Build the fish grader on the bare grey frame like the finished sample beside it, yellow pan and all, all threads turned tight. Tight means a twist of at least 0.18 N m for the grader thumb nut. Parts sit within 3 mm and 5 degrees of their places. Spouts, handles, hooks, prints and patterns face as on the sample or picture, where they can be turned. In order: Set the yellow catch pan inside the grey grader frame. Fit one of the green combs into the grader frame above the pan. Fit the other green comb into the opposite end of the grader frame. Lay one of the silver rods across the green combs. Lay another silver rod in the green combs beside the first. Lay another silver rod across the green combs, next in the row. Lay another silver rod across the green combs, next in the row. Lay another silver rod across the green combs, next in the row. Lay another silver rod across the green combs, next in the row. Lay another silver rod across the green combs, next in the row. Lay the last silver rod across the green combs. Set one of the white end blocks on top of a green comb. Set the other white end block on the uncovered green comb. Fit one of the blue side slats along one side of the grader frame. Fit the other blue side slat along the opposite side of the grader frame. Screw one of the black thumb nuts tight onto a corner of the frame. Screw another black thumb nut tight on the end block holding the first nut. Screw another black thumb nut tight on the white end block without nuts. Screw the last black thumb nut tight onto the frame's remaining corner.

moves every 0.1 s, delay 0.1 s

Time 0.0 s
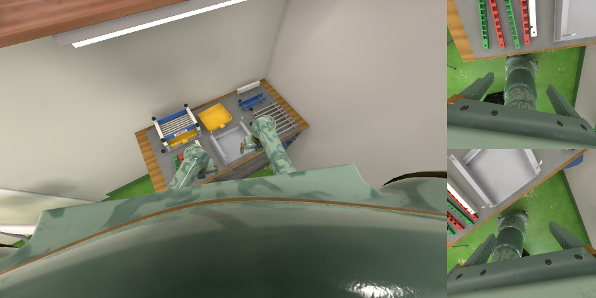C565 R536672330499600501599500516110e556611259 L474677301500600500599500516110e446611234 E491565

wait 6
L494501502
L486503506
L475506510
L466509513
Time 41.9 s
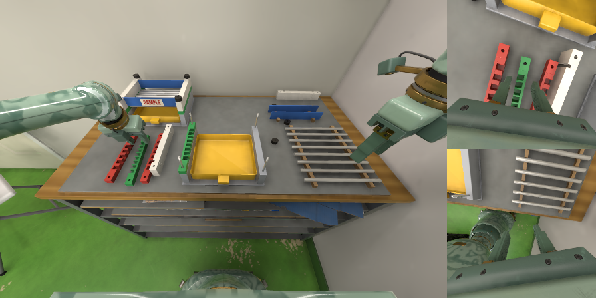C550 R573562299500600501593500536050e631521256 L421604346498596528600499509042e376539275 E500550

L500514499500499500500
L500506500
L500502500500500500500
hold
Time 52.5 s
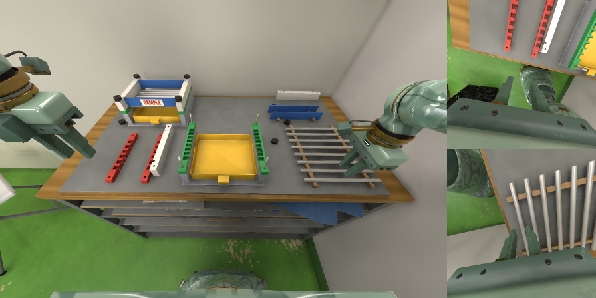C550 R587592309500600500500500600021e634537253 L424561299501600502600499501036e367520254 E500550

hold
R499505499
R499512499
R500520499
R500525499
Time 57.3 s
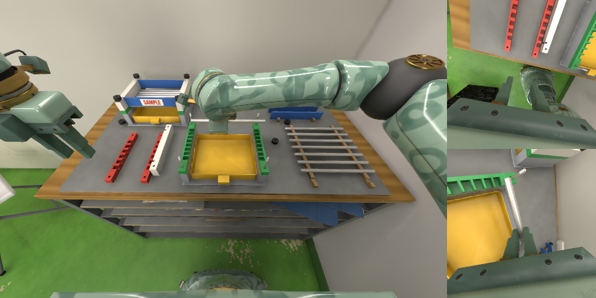C550 R493580349500577564500436577011e564531306 L424560299501600502600499501036e367520254 E500550

R499509501501499500497
R501503500500499500497
R501500499500500500497
R500499499500500500497
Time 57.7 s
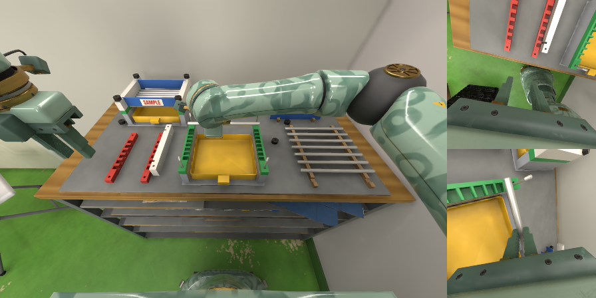C550 R492584349500577564500436577011e564533307 L424560299501600502600499501036e367520254 E500550

R500499500500500500497
R500499500500500500497
R501500500500500500497
R501500499500500500497
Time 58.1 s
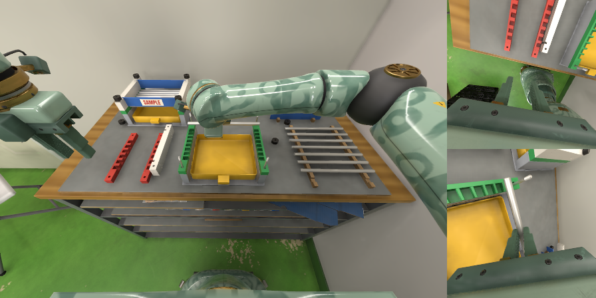C550 R492584349500577564500436577011e564533307 L424560299501600502600499501036e367520254 E500550

R500500499500500500497
R500505499500500500497
R500511500500500500497
R500513500501500500497
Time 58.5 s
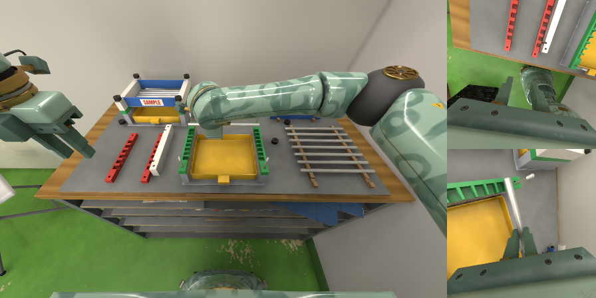C550 R492586349500577564500436577011e564535307 L424560299501600502600499501036e367520254 E500550

R500512499500500500497
R500510499500500500497
R501508499500500500497
R501507499500500500497
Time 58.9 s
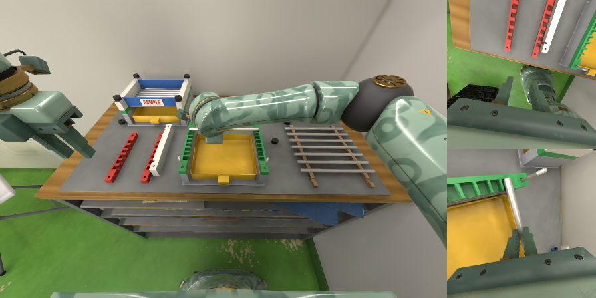C550 R492591349500577564500436577011e563538307 L424560299501600502600499501036e367520254 E500550

R500506500500500500497
hold
R500500499
hold
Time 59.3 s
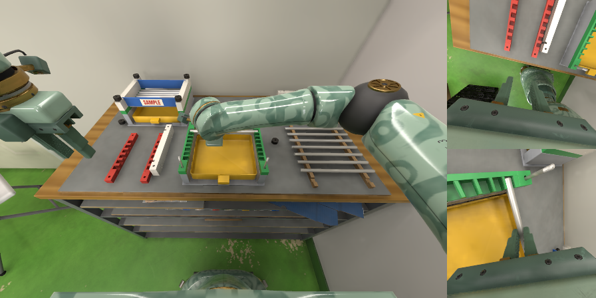C550 R492593349500577564500436577011e563539307 L424560299501600502600499501036e367520254 E500550

hold
R500499500500500500510
R500500500500500500507
hold
hold
